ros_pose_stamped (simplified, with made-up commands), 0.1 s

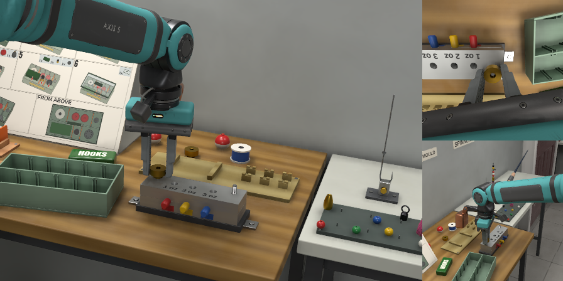R 605 106 72, -1 0 -100, -57 82 0, 29. Camera -188 -631 581, 73 57 -39, 64 -77 6
pose: {position: {x: 0.6050, y: 0.1055, z: 0.0721}, orientation: {x: 0.299, y: -0.954, z: 0.001, w: 0.003}}
gripper: {position: 0.0288}

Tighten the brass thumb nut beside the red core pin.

pose: {position: {x: 0.6064, y: 0.1065, z: 0.0720}, orientation: {x: -0.032, y: -0.999, z: -0.003, w: 0.000}}
gripper: {position: 0.0255}
